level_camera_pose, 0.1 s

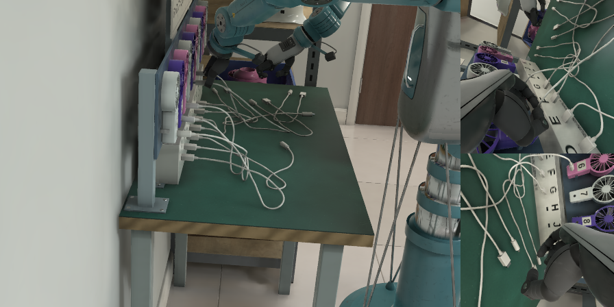R 146 528 1831, -22 86 47, -90 0 -43, 15, tips 17 26 106, 18 68 107, 7 43 74. L -29 475 1527, -39 92 2, -4 1 -100, 0, tips 19 -39 104, 20 -54 105, 7 -44 71. Base. Camera 605, 2 39 92, 100 -6 0
R537632708478586547410500457015t500500500i500500500m500500500 L493619632461592502496501400000t500500500i500500500m500500500 B500500500

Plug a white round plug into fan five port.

Ri501499500 L492618632461592502496501400000t500496499i501505499m500500498
